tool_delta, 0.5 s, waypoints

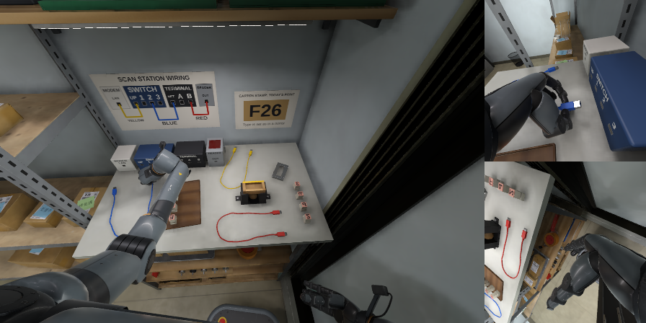R 186 646 78, -91 26 32, 36 89 29, 96, tips 17 -13 122, 29 106 123, 6 107 125, -18 107 121. L -405 675 521, -9 90 43, 94 -7 35, 3, tips 17 -31 107, 25 -56 109, 6 -45 63, -14 -43 56. Base. Head 6 48. Camera 708, 0 74 67, 100 0 0

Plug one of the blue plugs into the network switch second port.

R500500500r500500500 L503505503501494500497t502494498i499507496m500500500r500500500 B500500500
